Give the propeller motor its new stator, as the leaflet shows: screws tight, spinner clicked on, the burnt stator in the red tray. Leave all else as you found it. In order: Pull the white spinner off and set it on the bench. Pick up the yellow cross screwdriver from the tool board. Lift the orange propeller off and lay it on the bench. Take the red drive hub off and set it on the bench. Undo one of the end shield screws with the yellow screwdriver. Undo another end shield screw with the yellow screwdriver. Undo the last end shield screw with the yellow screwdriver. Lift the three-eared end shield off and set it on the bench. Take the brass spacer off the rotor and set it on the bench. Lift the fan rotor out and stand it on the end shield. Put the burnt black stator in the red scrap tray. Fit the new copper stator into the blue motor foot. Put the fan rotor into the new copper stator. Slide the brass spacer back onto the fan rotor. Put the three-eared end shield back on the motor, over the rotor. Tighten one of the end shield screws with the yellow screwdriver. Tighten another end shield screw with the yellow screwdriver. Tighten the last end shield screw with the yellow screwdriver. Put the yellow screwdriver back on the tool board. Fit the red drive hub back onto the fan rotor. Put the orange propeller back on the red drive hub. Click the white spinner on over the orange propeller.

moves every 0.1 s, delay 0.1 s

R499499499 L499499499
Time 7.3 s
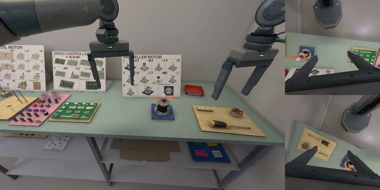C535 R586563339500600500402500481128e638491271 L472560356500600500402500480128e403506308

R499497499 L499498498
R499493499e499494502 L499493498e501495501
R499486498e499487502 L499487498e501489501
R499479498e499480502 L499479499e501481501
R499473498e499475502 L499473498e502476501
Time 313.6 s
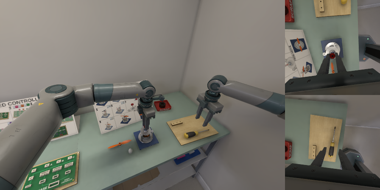C535 R591632367500600500529500404052e646567302 L505637362500600500536500407023e428559326

L499513499
L499516499
L499514499500500500519
L499508499
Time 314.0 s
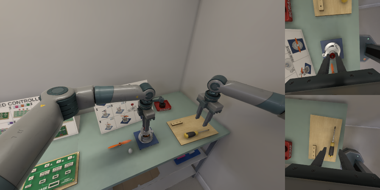C535 R591632367500600500529500404052e646567302 L505640362500600500536499407023e428561326

hold
hold
L499496498
L499481498
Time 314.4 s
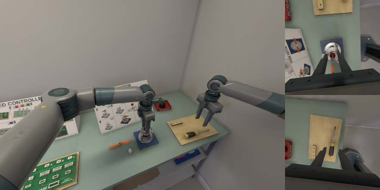C535 R591632367500600500529500404052e646567302 L505642362500600500536500407042e429562326

L497465498
L483461495
L466467490
L448480485
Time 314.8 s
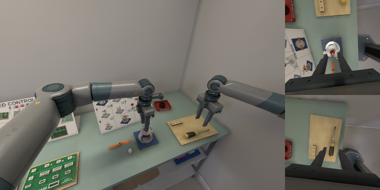C535 R591633367500600500529500404052e645567302 L503633361500600500536500407042e426557326

L437490482500500500500
L432498481
L431502481e438496479
L434512481e443504478
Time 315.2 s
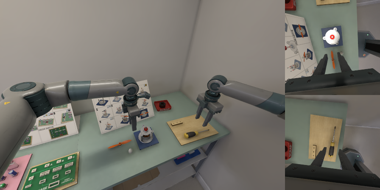C535 R591632367500600500529500404052e646567302 L484630357501600501536500407042e409554322

L440523482e451510478
L456541486e467525484
L473554491e482533490
L488559495
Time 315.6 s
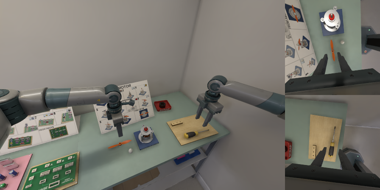C535 R591633367500600500529500404052e646567302 L466639352500600500536500407042e391557316

L495554497
L498537498
hold
hold
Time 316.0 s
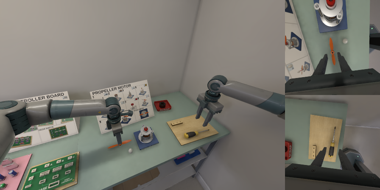C535 R591633367500600500529500404052e646567302 L464654351500600500536500407042e390567314

L499501499
hold
hold
hold
L500513499
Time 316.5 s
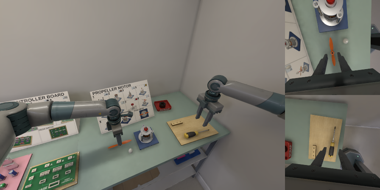C535 R591632367500600500529500404052e646567302 L464655351500600500536500407042e390568314

L500526500
L500530499
L500524499
L500513499
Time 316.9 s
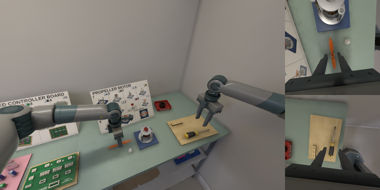C535 R591632367500600500529500404052e646567302 L464663352500600500536500407042e391572314

hold
hold
L499500499501500500460
L499500499500500500460
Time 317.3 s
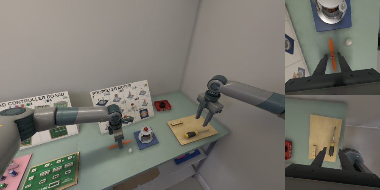C535 R591632367500600500529500404052e646567302 L465665352500600500536500407041e392574314

L499500499500500500473
hold
L500496499
L500482499
L500463499
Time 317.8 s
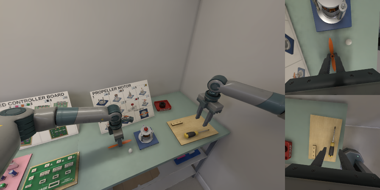C535 R591632367500600500529500404052e646567302 L464665352500600500536500407018e392574314

L499446499
L500437499
L505434500e501458504
L512435502e509461507
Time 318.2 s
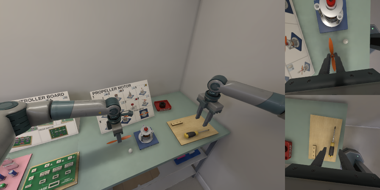C535 R591632367500600500529500404052e646567302 L465651352500600500536500407018e390566314

L527444506e524468513
L542457509e539476518
Re499498502 L555472512500501500500
L561485514
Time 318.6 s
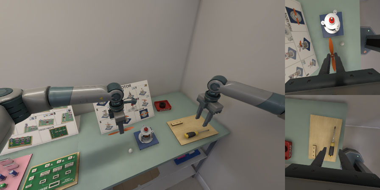C535 R591633367500600500529500404052e646567302 L472633354500600500536500407018e395555318

L564492516
L564496515
L556499513
L545500510
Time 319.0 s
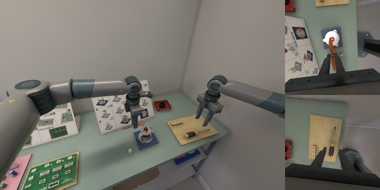C535 R591633367500600500529500404052e646566302 L492629359500600499535499406018e414553324

L531503507
L520505504
L511508502
L505510500
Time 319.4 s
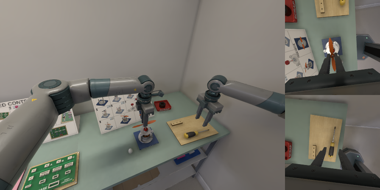C535 R591633367500600500529500404052e645566302 L504630362500600500535500406018e427554326

L501508499
hold
L500501499
hold
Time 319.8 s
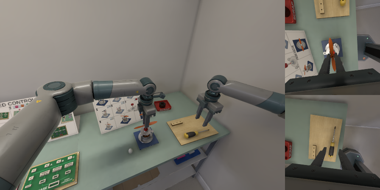C535 R591632367500600500529500404052e646566302 L506633362500600500535500406018e428556326

hold
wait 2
L499502499
L499505499
L499509499
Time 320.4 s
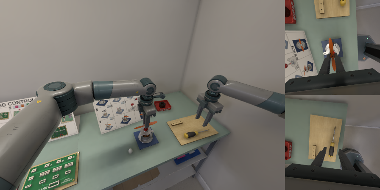C535 R591632367500600500529500404052e646566302 L506633362500600500535500406018e428556326

L499510499
L499508498
hold
hold
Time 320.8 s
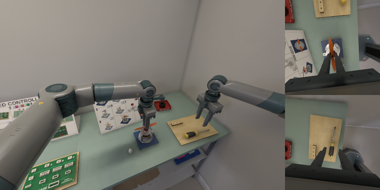C535 R591633367500600500529500404052e646566302 L506637362500600500535500406018e429558326

hold
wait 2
L499502499
L499505499
L499508499
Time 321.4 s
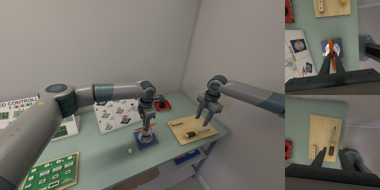C535 R591632367500600500529500404052e646566302 L506637362500600500535500406018e428558326

L499509499500500500522
L499507499
hold
hold
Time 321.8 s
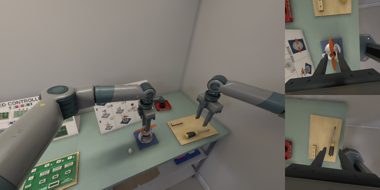C535 R591632367500600500529500404052e646566302 L505640362500600500535500406040e429560326

L500496498
L500481498
L497465496
L484464484
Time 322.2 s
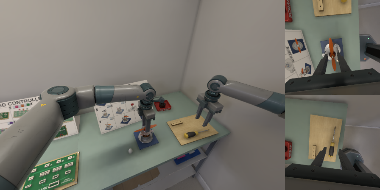C535 R591633367500600500529500404052e646566302 L506639362500600500535500406040e429559326

L468474469
L456488458
L450498453
L451511453
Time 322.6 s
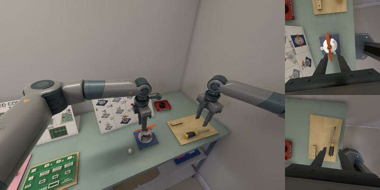C535 R591633367500600500529500404052e645566302 L498630355500600501535501406040e418553325

L456524456
L468541467
L480553479499500501503
L490558489
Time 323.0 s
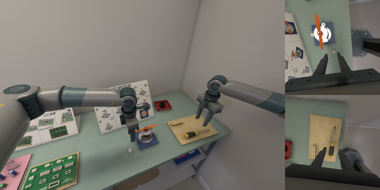C535 R591632367500600500529500404052e646566302 L484636342500600501535501406040e403557321

L496553495
L498537497
hold
hold
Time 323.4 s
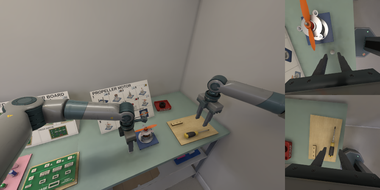C535 R591633367500600500529500404052e646566302 L482653339499600500535500406043e402567319

L499501499
hold
hold
hold
L500514500
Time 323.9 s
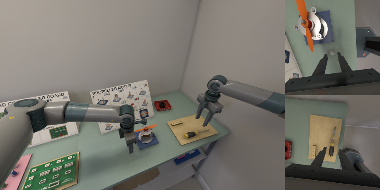C535 R591633367500600500529500404052e646566302 L482655339499600500535500406043e402569319

L500527500500500499500
L500531499
L500524499e504514499
L500513500
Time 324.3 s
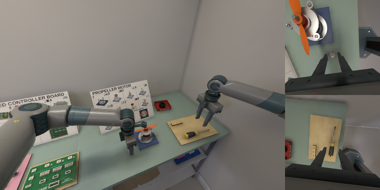C535 R591633367500600500529500404052e646566302 L482663340500600500535500406043e402573319

hold
hold
L499500498501500500460
L499499498500500500460
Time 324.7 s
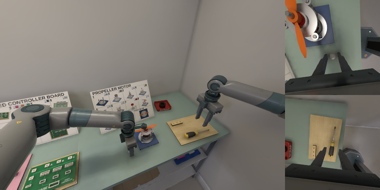C535 R591633367500600500529500404052e646566302 L482665340500600500535500406043e403575319

L499499499500500500469
hold
L499496499
L499481499
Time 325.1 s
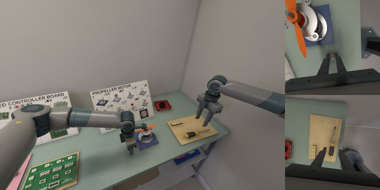C535 R591633367500600500529500404052e646566302 L482665340500600500535500406023e403575319

L499463499
L500446499
L500437499
L504433502
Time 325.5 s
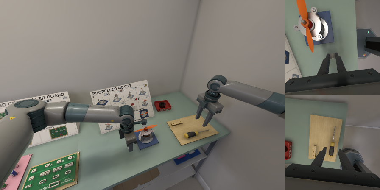C535 R591633367500600500529500404052e646566302 L482654340500600500535500406023e402569319

L509435508
L521444519
L531457530
L541472539
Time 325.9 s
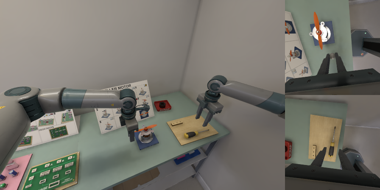C535 R591633367500600500529500404052e646566302 L486634344500600500535500406023e403557321

L545485543
L541493539
L534498532
L524502522
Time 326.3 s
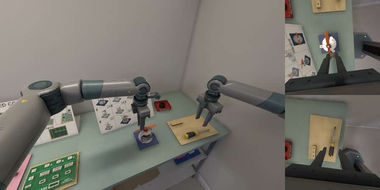C535 R591633367500600500529500404052e645566302 L500629357500600498535499406023e419554325

L516504515
L508508508
L504510504
L501509501
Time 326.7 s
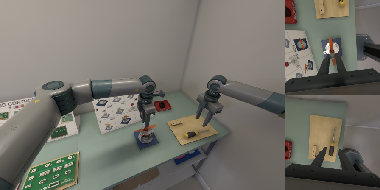C535 R591633367500600500529500404052e646566302 L505631362500600499535500406023e428555326

hold
hold
hold
hold
hold
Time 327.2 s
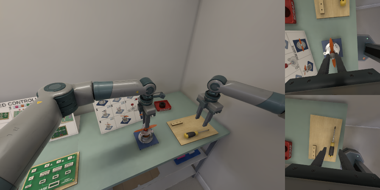C535 R591633367500600500529500404052e646566302 L506633362500600500535500406023e428557326

hold
L499503499
L499506498
L499510498
L499511498
hold
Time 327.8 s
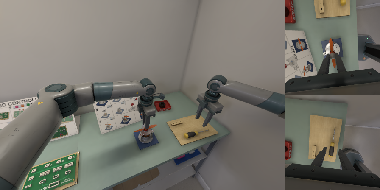C535 R591633367500600500529500404052e646566302 L505635362500600500535500406023e428558326

L500504499
hold
hold
hold
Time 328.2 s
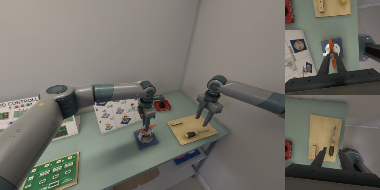C535 R591633367500600500529500404052e646566302 L506637362500600500535500406023e429559326

L499502499
L499505499
L499508498
L499510498
hold
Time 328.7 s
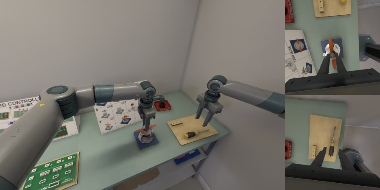C535 R591633367500600500529500404052e646566302 L506638362500600500535500406023e429560326

L499510499
hold
hold
hold
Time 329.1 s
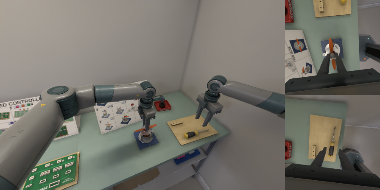C535 R591633368500600500529500404052e646566303 L506638363500600500535500406023e429560327

hold
L499505499
L499500498
L499498498
L499496499
L499495499
